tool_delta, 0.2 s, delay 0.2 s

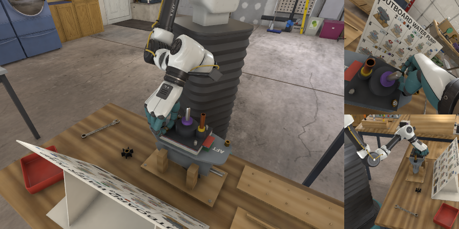R -15 368 402, 0 100 0, -61 0 -79, 3, tips 18 33 106, 18 60 108, 7 43 74, -10 40 66, -21 39 60. Base. Camera 562, 1 61 79, 100 -1 0

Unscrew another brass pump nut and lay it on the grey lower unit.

R500502500500500427497t501513493i503486493m500500496r500500496l501501496 B500500500
